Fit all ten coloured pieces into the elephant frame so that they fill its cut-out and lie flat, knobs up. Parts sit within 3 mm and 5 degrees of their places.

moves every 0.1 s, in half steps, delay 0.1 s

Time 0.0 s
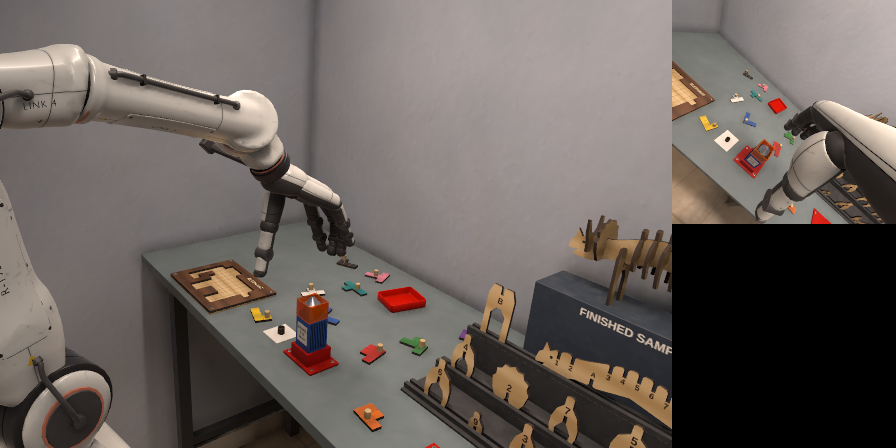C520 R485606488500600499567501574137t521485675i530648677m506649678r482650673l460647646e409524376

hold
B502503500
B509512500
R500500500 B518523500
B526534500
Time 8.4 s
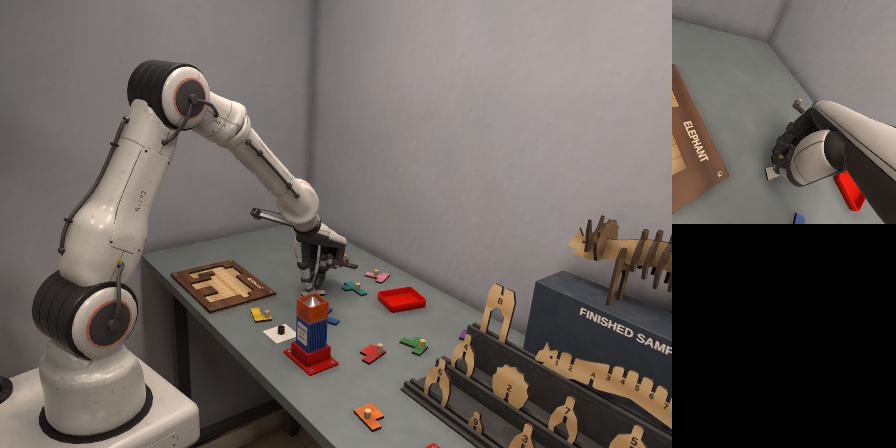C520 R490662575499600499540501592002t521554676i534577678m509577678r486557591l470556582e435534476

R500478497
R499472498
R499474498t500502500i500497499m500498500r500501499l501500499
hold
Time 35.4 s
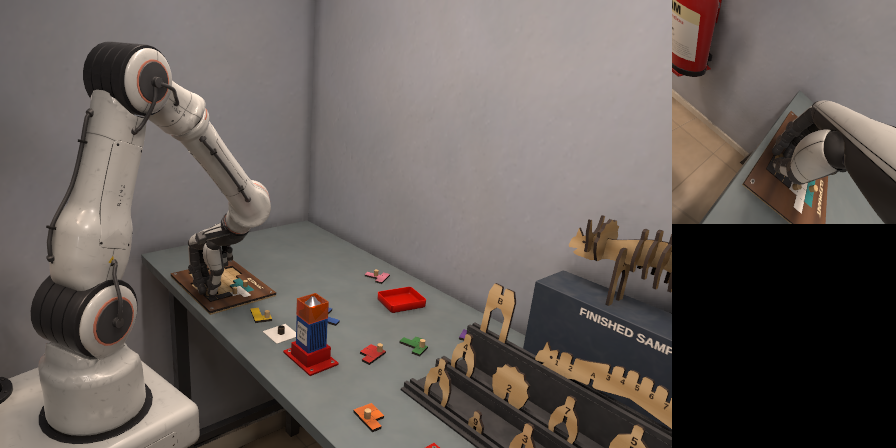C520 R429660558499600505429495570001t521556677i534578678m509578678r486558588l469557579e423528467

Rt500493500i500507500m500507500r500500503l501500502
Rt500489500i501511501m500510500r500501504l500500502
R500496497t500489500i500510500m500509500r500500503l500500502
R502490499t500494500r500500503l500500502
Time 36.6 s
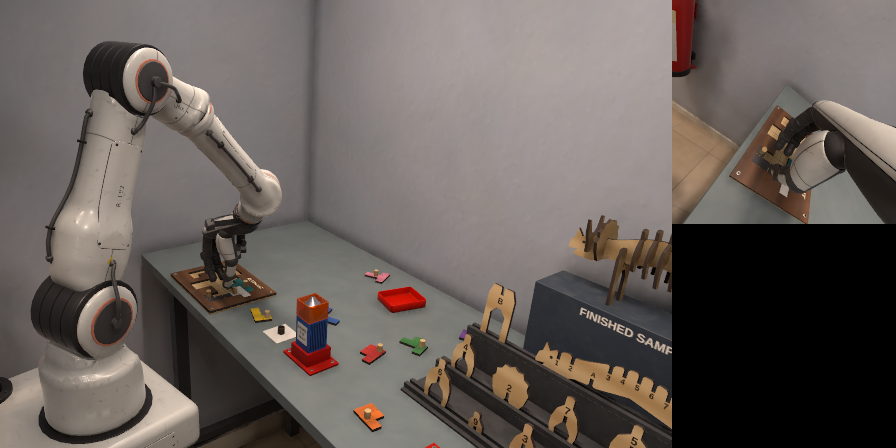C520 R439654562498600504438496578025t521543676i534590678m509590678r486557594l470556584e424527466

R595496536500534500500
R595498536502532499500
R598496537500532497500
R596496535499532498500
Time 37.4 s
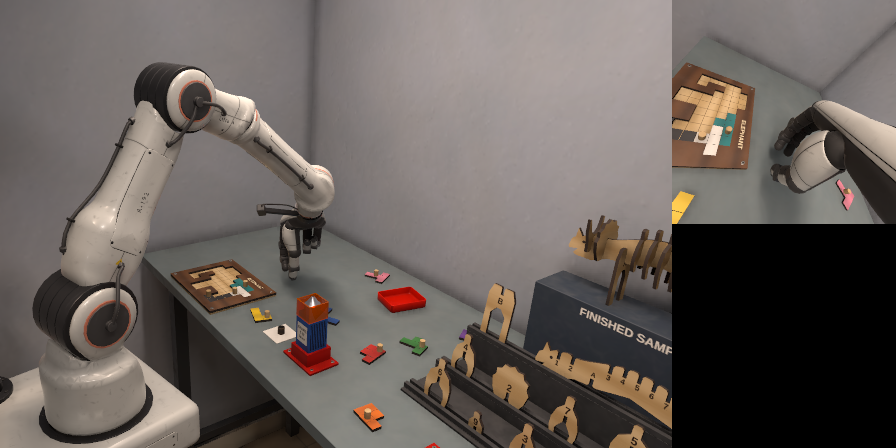C520 R478654577498600501479498598025t521543676i534590678m509590678r486557594l470556584e438535477

R595498536500532497500
R593498537500532497500
R596498538502532496500
R593500537502532496500
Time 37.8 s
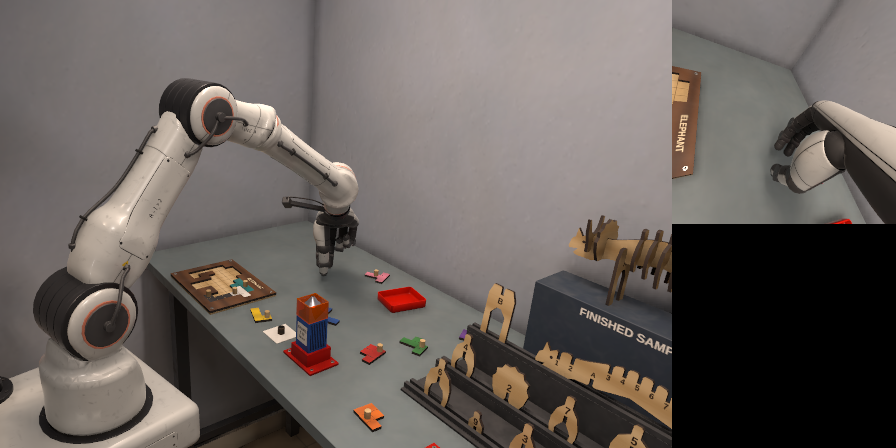C520 R501654586498600500507500600025t521543676i534590678m509590678r486557594l470556584e446542483

R593500537500534497500
R590500537500532497500
R589502535500530497500
R573508530500526497500
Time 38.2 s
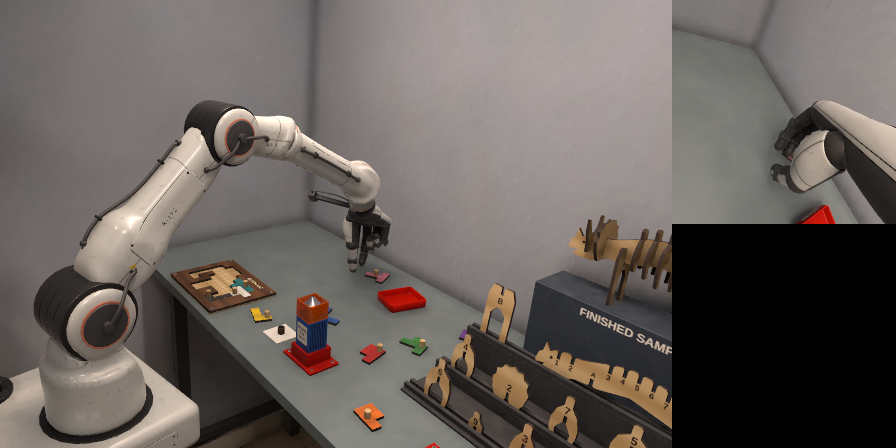C520 R521655595498600499530501595025t521543676i534590678m509590678r486557594l470556584e453552490

R558514524501520494500
R531520514501512494500
R508522504
R497514500
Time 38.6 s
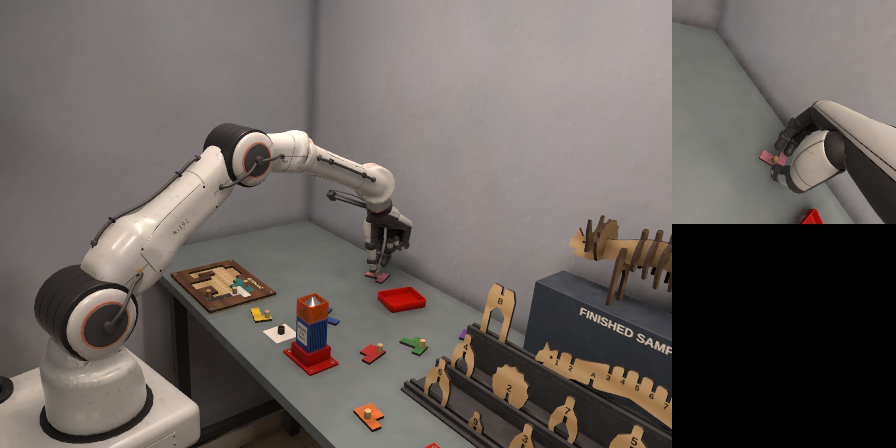C520 R534658600498600499544502590025t521544676i534590678m509590678r486557594l470556584e459562495

hold
hold
R499504498
R499512498
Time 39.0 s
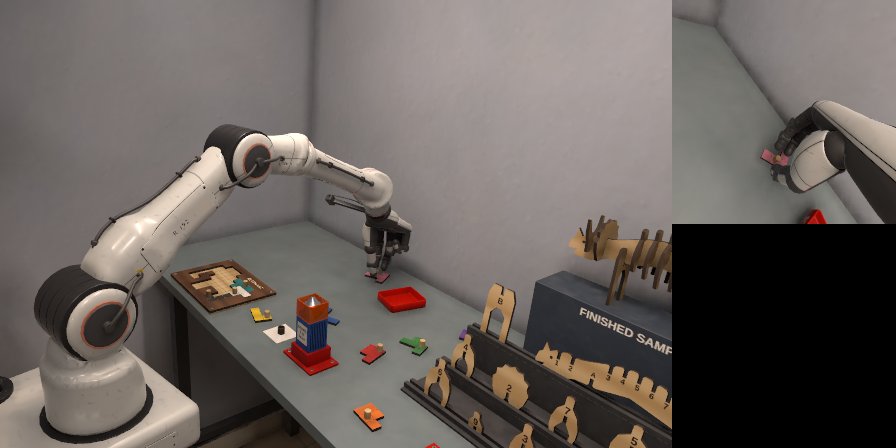C520 R534660600500600499545501590025t521543676i534590678m509590678r486557594l470556584e458562495

Rt500504500i500496500m500496500
R499500498502500499500
Rt500504500i500495500m500495500
Rt500504500i500495500m500495500
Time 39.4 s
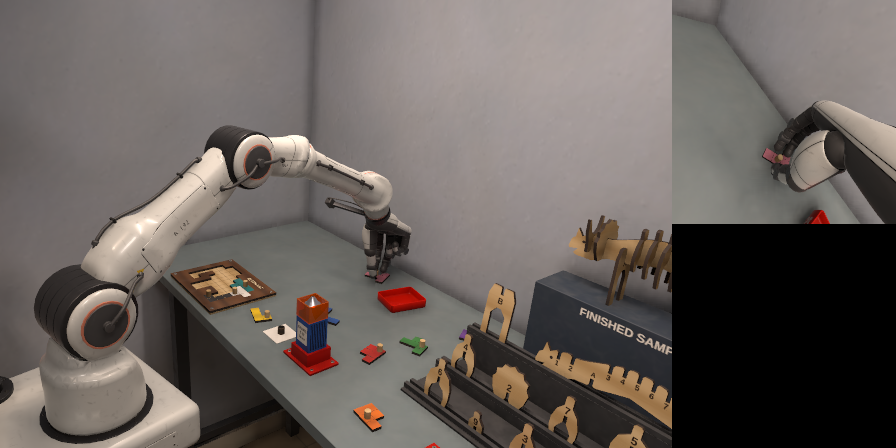C520 R534662600500600500545500590019t521546676i534587678m509587678r486557594l470556584e459562496

Ri500495500m500495500
Rt500504500i500495500m500495500
Rt500504500i500495500m500495500
R500498497t500504500i500495500m500495500
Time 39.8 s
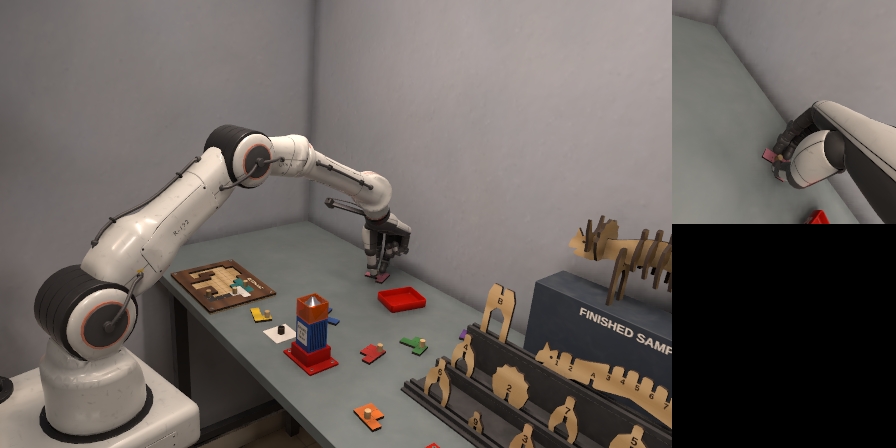C520 R534662600500600500544500590009t522551676i534581678m509581678r486557594l470556584e459562496

Rt500504500i500495500m500495500
Rt499500500i500499500m500500499
Rt500503499i499499499m500500499r500500498l500500499
Rr500500496l500500497
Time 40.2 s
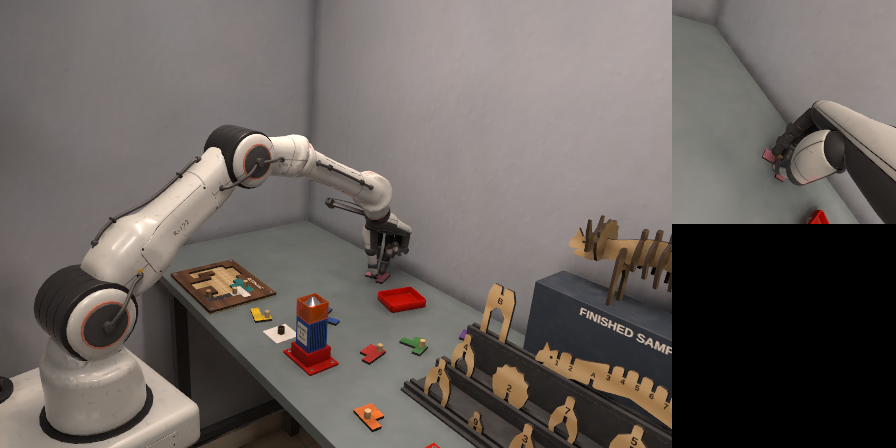C520 R534662600500600500544500590003t521553677i534577679m509577678r486557594l470556584e459562495

R499494498t501504499i499497499m500498500r500500496l500500496
R499484498r500501496l501501497
R499474498
R499470498r500501498l500501499
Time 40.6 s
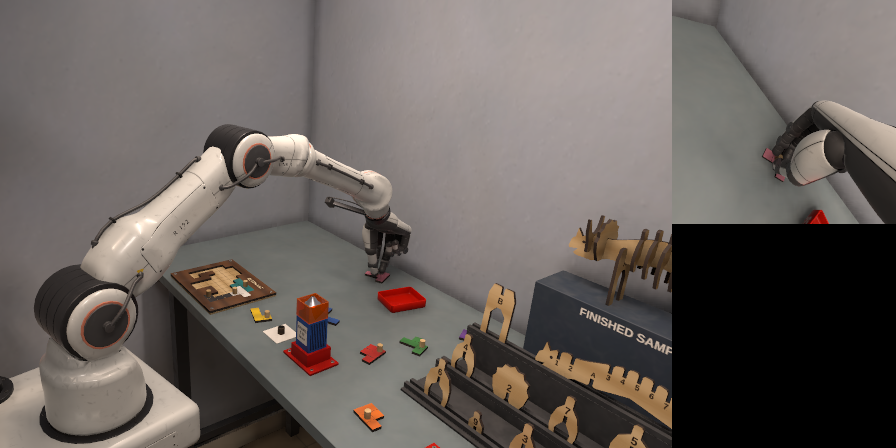C520 R534661600500600500545500590002t521554677i534577678m509577678r486557590l470556580e458562495

R499476498
hold
hold
R500498497
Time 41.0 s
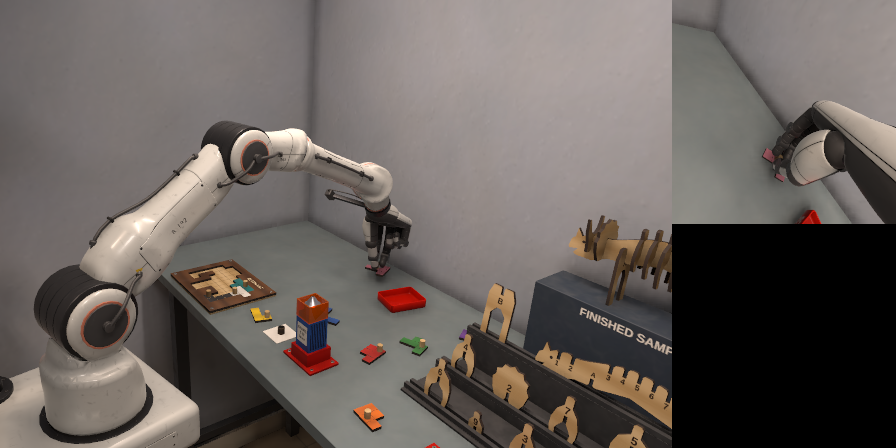C520 R534657600500600500545500590002t522554677i534577678m509577678r486558588l469557579e458560495

hold
R489496496
R470494490500504500500
R444490485500508500500
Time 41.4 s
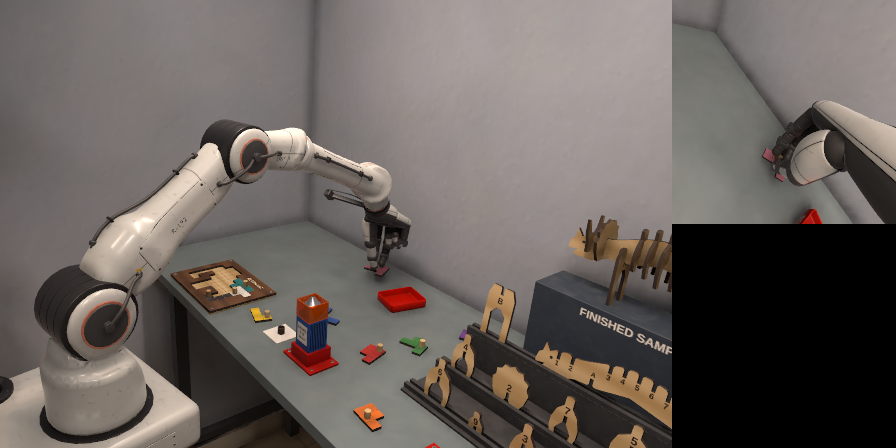C520 R533657600500600500545500590002t522554677i534577678m509577678r486558588l469557579e457560494

R419490479500512500500
R402490476499514498500
R396492475497516500500
R393492478497514500500
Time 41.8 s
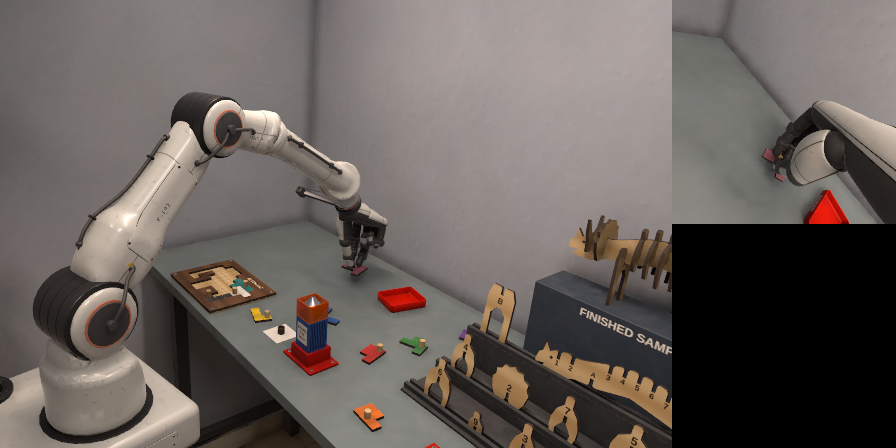C520 R515655595501600500553499585002t522554677i534577678m509577678r486558588l469557579e447547490

R391492482497508500500
R394490485496504501500
R392490486
R389490486
